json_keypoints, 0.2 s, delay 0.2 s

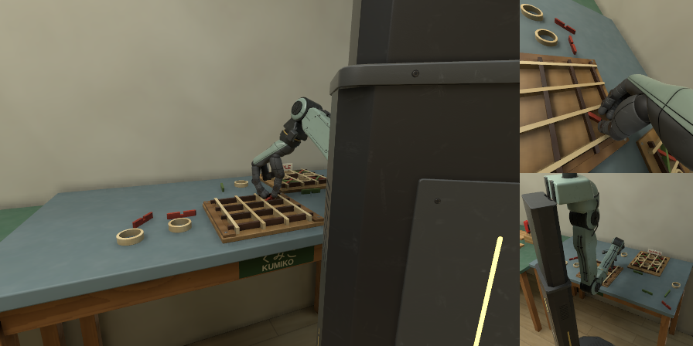R 361 263 42, -4 -8 -100, 28 96 -9, 12, tips 18 40 148, 31 70 150, 8 72 150, -13 50 71. Base. Camera -403 154 278, 96 17 -22, 18 -98 0
{"arm": {"points": [366.5, 273.4, 161.9, 356.9, 248.1, 43.9, 365.7, 278.4, 41.0], "thumb": [18.2, 39.8, 148.2], "index": [31.1, 69.6, 150.1], "middle": [8.1, 71.5, 149.5], "ring": [-13.1, 50.1, 71.4]}, "base": [0.0, 0.0, 0.000]}

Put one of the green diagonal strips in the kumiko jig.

{"arm": {"points": [362.7, 270.2, 172.2, 358.0, 253.6, 52.3, 367.3, 286.1, 52.2], "thumb": [19.2, 40.0, 148.2], "index": [31.2, 73.8, 150.2], "middle": [8.1, 73.1, 150.2], "ring": [-13.1, 49.1, 75.4]}, "base": [-0.1, 0.0, 0.000]}
